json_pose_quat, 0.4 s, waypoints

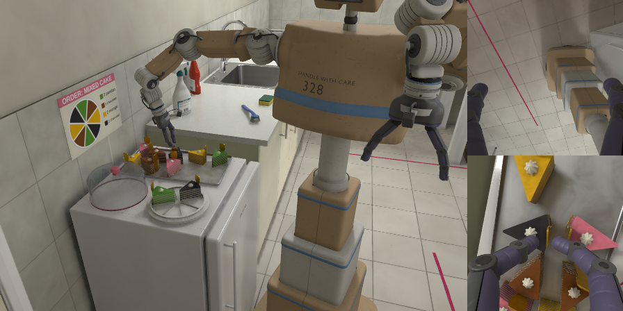R 87 -656 114, -23 17 -96, 87 47 -13, 14, tips 0 -15 146, 0 15 146. L 429 252 442, 0 0 -100, 0 -100 0, 126, tips 0 75 146, 0 -74 147. Base. Camera 1168 308 824, -75 -46 -48, -52 85 -1
{"right": {"position": [0.087, -0.656, 0.114], "rotation": [0.145, -0.516, -0.844, -0.012], "gripper": 0.014, "thumb": [0.000, -0.015, 0.146], "index": [0.000, 0.015, 0.146]}, "left": {"position": [0.429, 0.252, 0.442], "rotation": [0.000, -1.000, 0.000, 0.001], "gripper": 0.126, "thumb": [0.000, 0.075, 0.146], "index": [0.000, -0.074, 0.147]}, "base": [0.000, 0.000, 0.000]}

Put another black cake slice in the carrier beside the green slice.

{"right": {"position": [0.087, -0.656, 0.097], "rotation": [0.149, -0.516, -0.844, -0.009]}}
